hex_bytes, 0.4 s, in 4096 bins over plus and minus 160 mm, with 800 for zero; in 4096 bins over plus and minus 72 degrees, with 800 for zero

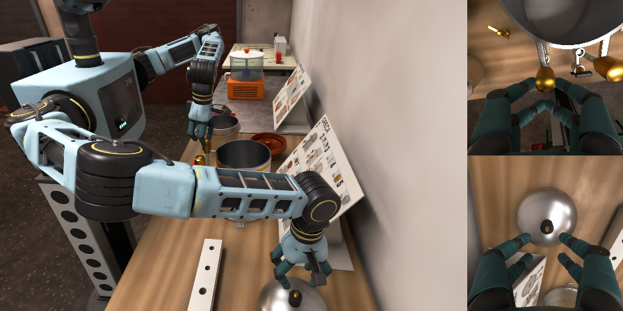R 129 513 319, 1 100 0, -100 1 -7, 41, tips 19 -29 131, 19 28 131, -19 29 131, -19 -29 131. L -112 412 731, -12 99 3, -29 0 -96, 23, tips 19 20 130, 19 -19 131, -19 -5 126, -19 6 126. Base. Camera 634, -1 55 84, 100 2 0

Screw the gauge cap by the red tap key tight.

800800800800800800A2C80080080080080080080080080080080080085F74F7F98A5806D9DEC78088128038007F380D800800800800800800800800800
